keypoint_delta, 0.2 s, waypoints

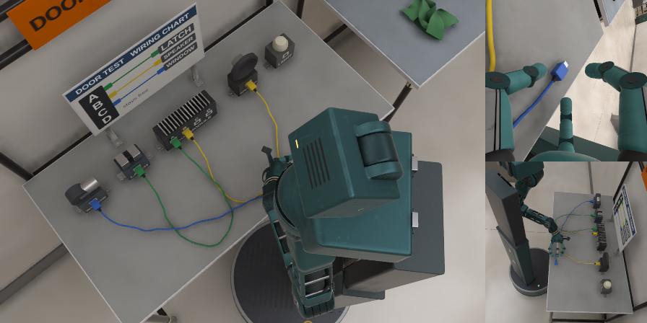R 170 1391 488, 63 50 60, 78 -43 -46, 58, tips 0 -37 152, 32 19 152, -33 19 152. Base. Camera 1445, -1 94 33, 100 1 0

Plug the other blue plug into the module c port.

R525517519511495493490506505t500509500i494497500m506497500 B500500499
